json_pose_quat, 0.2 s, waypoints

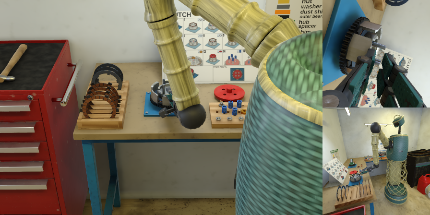R 539 -612 99, 53 -82 -21, 11 -18 98, 15. Base. Camera 103 688 895, 30 -80 -53, -94 -34 -3
{"arm": {"position": [0.539, -0.612, 0.099], "rotation": [0.604, 0.746, 0.217, 0.178], "gripper": 0.015}, "base": [0.000, 0.000, 0.000]}

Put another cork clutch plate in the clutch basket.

{"arm": {"position": [0.552, -0.603, 0.124], "rotation": [0.557, 0.782, 0.219, 0.174], "gripper": 0.018}}
